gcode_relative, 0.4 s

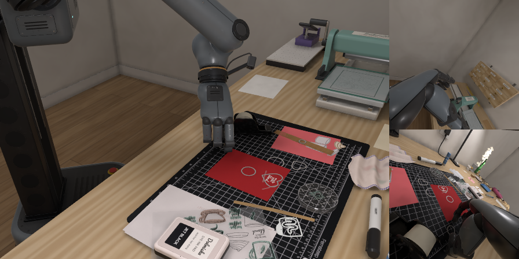R 452 -525 9, 0 -2 -100, -20 -98 2, 14, tips 17 25 108, 26 67 109, 6 44 75, -13 40 67. L 556 -14 398, 51 -79 -34, -81 -57 9, 96, tips 17 13 122, 29 -106 124, 6 -107 125, -18 -107 121. Camera 276 -1144 445, 16 84 -52, 98 -20 -2

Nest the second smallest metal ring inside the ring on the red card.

T1 G91 G1 X0.2 Y2.1 Z-6.6 A0.0 B0.0 C0.0 S14.6
T2 G91 G1 X0.0 Y0.1 Z0.0
